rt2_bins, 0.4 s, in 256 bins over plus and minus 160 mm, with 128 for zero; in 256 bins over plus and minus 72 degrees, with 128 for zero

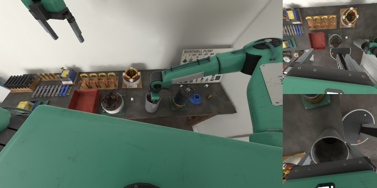R 438 -14 152, 0 -1 -100, -98 -18 0, 110. L 460 386 525, 0 0 -100, 0 -100 0, 110. Base. Camera 121 14 745, 49 9 -86, 18 -98 0

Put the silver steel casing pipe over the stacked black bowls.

0 128 128 126 128 128 128 42 128 128 128 128 128 128 0 128 128 128
